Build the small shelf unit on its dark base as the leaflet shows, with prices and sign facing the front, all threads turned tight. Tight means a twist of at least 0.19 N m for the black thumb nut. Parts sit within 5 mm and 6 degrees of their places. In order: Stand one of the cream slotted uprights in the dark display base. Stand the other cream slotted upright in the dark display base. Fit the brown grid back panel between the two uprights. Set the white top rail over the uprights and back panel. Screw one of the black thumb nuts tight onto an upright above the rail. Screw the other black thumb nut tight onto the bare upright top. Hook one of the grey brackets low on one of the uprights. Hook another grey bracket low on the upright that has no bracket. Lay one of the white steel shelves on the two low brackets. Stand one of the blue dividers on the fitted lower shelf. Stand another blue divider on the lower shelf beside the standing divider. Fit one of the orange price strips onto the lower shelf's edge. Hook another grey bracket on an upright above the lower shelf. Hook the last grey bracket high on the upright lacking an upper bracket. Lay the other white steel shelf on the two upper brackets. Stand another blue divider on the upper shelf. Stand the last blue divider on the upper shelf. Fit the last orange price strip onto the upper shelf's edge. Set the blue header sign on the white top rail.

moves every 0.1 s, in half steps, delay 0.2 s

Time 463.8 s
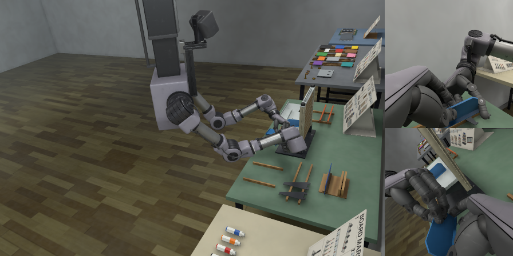C529 R595733602434539565575539553047t514506624i524591626m505545563r488543555l472540550e527709557 L600726607475571434429532562000t515460623i521448624m505449625r488457556l472460550e517715650

Rt501487500i501511500m500498507r500497506l501498505
Ri501508500m500498507r500497506l501498506
Rt500495500i500502500m500500506r500498506l500499505
Rm500500504r500500505l500499504
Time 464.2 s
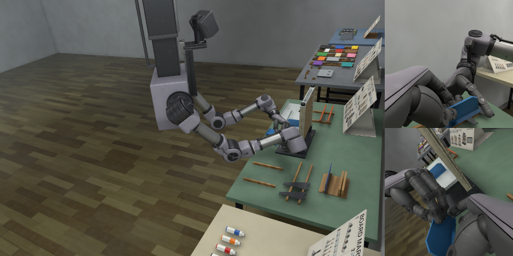C529 R595733602435539565575539552063t515494625i525600626m505544568r488541560l473539554e527709557 L600726607475571434429532562000t515460623i521448624m505449625r488457556l472460550e517715650

Rt500501500m500500503
R502498496m500500502r500500502
R507496492
R515492487
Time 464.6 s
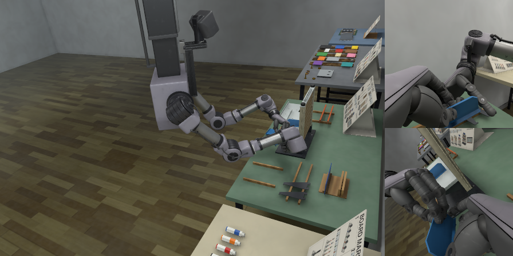C529 R595733602435539565575539552063t515493624i525600626m505543573r489540565l473537559e527709557 L600726607475571434429532562000t515460623i521448624m505449625r488457556l472460550e517715650

R519490481
R524486478
R524486476
R521486479
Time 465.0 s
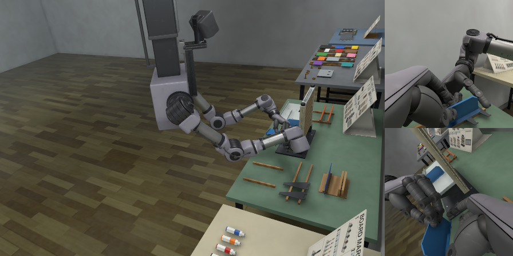C529 R599732599434539565575540552063t515493624i525600626m505543574r489540566l473537559e530707555 L600726607475571434429532562000t515460623i521448625m505449625r488457556l472460550e517715650

R517490483
R509496491
R504498496
hold
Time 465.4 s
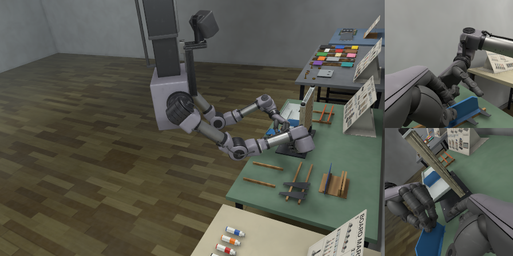C529 R603729595434539565575539553063t515493624i525600626m505543574r489540566l473537559e534703552 L600726607475571434429532562000t515460623i521448625m505449625r488457556l472460550e517715650

hold
R495504490496502496500 L505496508502494500500
R489510479491504489500 L513492521504486502500
R480516465485506485500 L518490533506478504500
R473518456481506481500 L523488542508472505500
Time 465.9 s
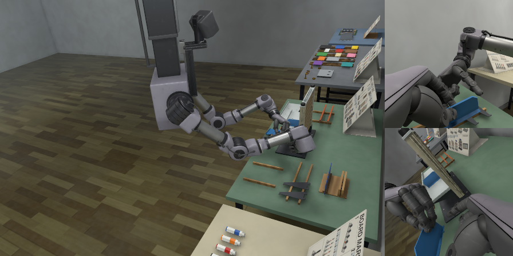C529 R603729594435541565576539552063t515493624i525600626m505543574r489540566l473537559e534703552 L601725608476572434428532561000t515460623i521448625m505449625r488457556l472460550e517715650

R466522445480506477500 L527484550510466507500
R462524441478506474500 L528482556509464509500
R456528439478508472500 L530480560510462507500
R454526441478508472500 L530480560510464507500
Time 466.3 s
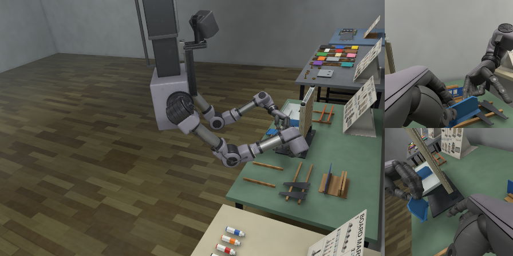C529 R598734585445557561584534543063t515493624i525600626m505543574r489540566l473537559e524712549 L606723616486574435416526547000t515460623i521448625m505449625r488457556l472460550e515716652

R452526439476508472500 L530480562510464507500
R450524438474508474500 L534478564510462507500
R450524440476508474500 L534480564510462507500
R448524442476508474500 L532480564510462507500
